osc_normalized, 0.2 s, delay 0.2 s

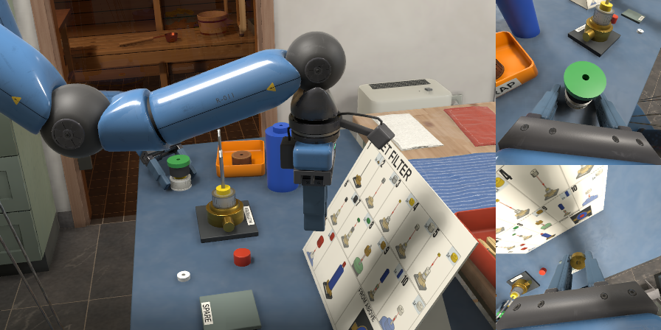R 653 -260 237, 0 0 -100, -25 -97 0, 27. L 422 334 20, 47 -63 -62, -80 -60 0, 66. Base. Camera 527 -1035 695, 4 90 -43, 100 -7 -5

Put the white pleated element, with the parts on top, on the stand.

[0.000, 0.000, 0.000, 0.000, 0.000, 0.000, 0.59, 0.001, 0.000, -0.004, 0.000, 0.000, 0.000, 0.17, 0.000, 0.000, 0.000]
